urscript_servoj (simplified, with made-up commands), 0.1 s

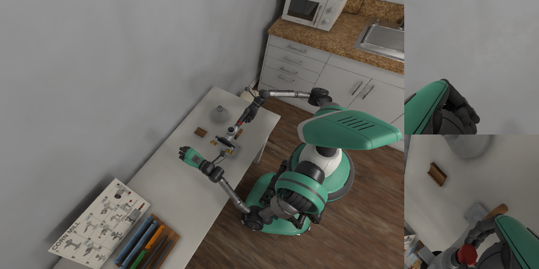R joints 41 58 -41 109 105 -58 113, 470 -87 200, 1 100 0, 26 0 -97, 31, tips 16 23 124, 24 69 125, 7 71 126, -10 43 56, -22 42 51. L joints 18 24 8 122 19 -41 19, 589 299 335, 85 -12 -52, -53 -15 -83, 0, tips 21 -44 80, 17 -48 124, 6 -44 75, -10 -40 66, -22 -39 59. Torso joints 299. Base. Camera 167 568 1257, 36 -36 -86, -80 -59 -9
right: servoj([0.7208, 1.0170, -0.7114, 1.9058, 1.8361, -1.0190, 1.9635])
right: rq_move(171)
right: set_thumb([0.016, 0.023, 0.124])
right: set_index([0.024, 0.069, 0.125])
right: set_middle([0.007, 0.071, 0.126])
right: set_ring([-0.010, 0.043, 0.056])
right: set_little([-0.022, 0.042, 0.051])
left: servoj([0.3087, 0.4178, 0.1444, 2.1265, 0.3278, -0.7176, 0.3354])
left: rq_move(255)
left: set_thumb([0.021, -0.044, 0.080])
left: set_index([0.017, -0.048, 0.124])
left: set_middle([0.006, -0.044, 0.075])
left: set_ring([-0.010, -0.040, 0.066])
left: set_little([-0.022, -0.039, 0.059])
set_torso([0.299])
set_base([0.000, 0.000, 0.0000])

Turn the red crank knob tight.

right: servoj([0.7207, 1.0169, -0.7107, 1.9060, 1.8361, -1.0180, 1.9622])
right: rq_move(133)
right: set_thumb([0.015, 0.018, 0.124])
right: set_index([0.024, 0.079, 0.125])
right: set_middle([0.007, 0.076, 0.126])
right: set_ring([-0.010, 0.040, 0.060])
right: set_little([-0.021, 0.040, 0.056])
left: servoj([0.3078, 0.4164, 0.1451, 2.1264, 0.3276, -0.7153, 0.3359])
left: set_index([0.017, -0.047, 0.125])
left: set_middle([0.006, -0.043, 0.075])
left: set_ring([-0.010, -0.040, 0.067])
left: set_little([-0.022, -0.038, 0.060])
